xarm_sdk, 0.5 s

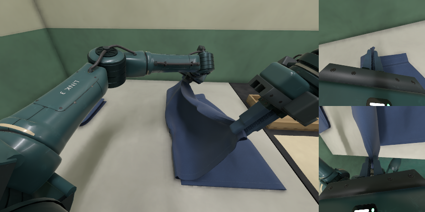R 349 -28 1005, -19 46 -86, 32 -81 -50, 10. L 711 188 923, 67 44 -60, 18 -88 -44, 5. Base. Head 26 37. Camera 108 38 1206, 72 35 -60, 43 -90 0
right.set_servo_cartesian([348.7, -27.7, 1004.8, -149.9, 0.6, 21.8])
right.set_gripper_position(76)
left.set_servo_cartesian([710.5, 188.0, 923.2, -143.4, -41.9, -14.7])
left.set_gripper_position(39)
base.move(0.0, 0.0, 0.0)
head.move(25.8, 37.1)

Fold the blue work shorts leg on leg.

right.set_servo_cartesian([364.8, -76.2, 958.4, -144.0, 0.7, 21.8])
right.set_gripper_position(41)
left.set_servo_cartesian([721.5, 163.3, 902.9, -140.2, -40.7, -18.4])
left.set_gripper_position(25)
base.move(0.0, 0.3, 0.0)
head.move(25.7, 37.2)
